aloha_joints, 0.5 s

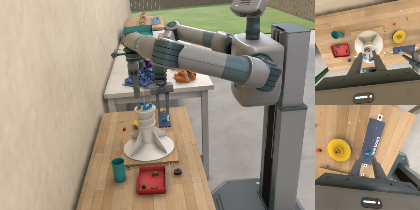R joints 104 47 -123 125 -95 66 158, 485 -246 83, -1 1 -100, -99 -14 1, 39. L joints 113 19 -101 91 111 -87 70, 604 42 315, -1 1 -100, 0 -100 -1, 39. Torso joints 634. Base. Camera 496 1434 869, 1 -91 -41, -100 2 -8
[1.966, 0.330, -1.756, 1.596, 1.943, -1.519, 1.224, 0.30, 1.809, 0.822, -2.151, 2.177, -1.664, 1.144, 2.755, 0.30, 0.634, 0.000, 0.000, 0.000]

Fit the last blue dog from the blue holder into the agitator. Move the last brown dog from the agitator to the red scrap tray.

[1.925, 0.336, -1.779, 1.629, 1.900, -1.470, 1.244, 0.30, 1.730, 0.853, -2.146, 2.164, -1.745, 1.135, 2.749, 0.30, 0.635, 0.000, 0.000, 0.000]
